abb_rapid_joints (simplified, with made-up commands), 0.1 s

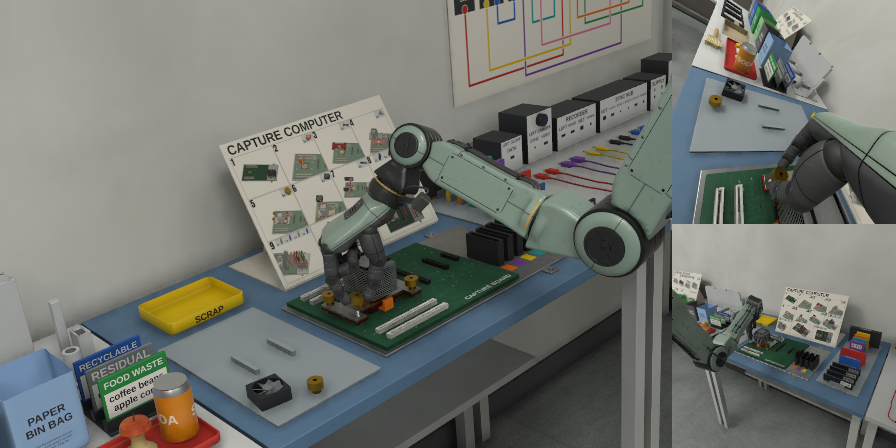R joints -11 21 92 24 -84 -39, 636 208 870, 0 0 -100, 59 80 0, 9, tips 20 35 149, 22 73 150, 8 54 76, -14 51 67. Torso joints 658. Base. Camera -389 1007 1493, 74 -56 -36, -63 -76 -11
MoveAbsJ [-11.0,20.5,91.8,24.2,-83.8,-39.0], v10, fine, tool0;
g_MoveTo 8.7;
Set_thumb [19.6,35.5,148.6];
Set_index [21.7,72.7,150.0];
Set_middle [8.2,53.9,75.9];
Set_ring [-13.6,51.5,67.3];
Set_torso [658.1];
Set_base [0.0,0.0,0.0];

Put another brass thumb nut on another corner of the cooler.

MoveAbsJ [-11.6,20.3,91.1,23.0,-82.7,-39.4], v50, fine, tool0;
g_MoveTo 0.0;
Set_thumb [20.5,45.1,146.3];
Set_index [22.5,63.7,147.5];
Set_middle [8.2,53.2,76.3];
Set_ring [-13.5,50.7,67.9];
